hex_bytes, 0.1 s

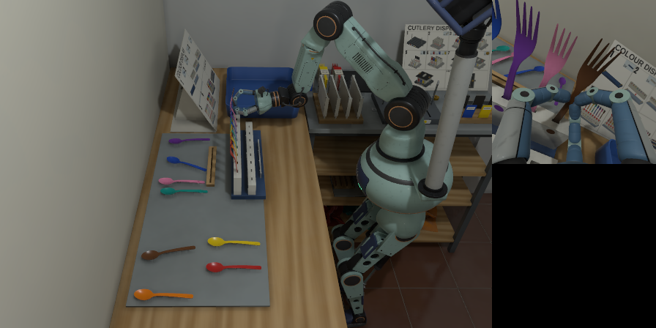R -33 962 1467, -98 15 -12, -12 2 99, 6, tips 0 -14 132, 7 6 130, -7 6 130. Base. Camera 1973, 1 65 76, 100 -2 0

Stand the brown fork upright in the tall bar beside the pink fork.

7DB8047FA800800800FFF800800800800800800800800800800800800
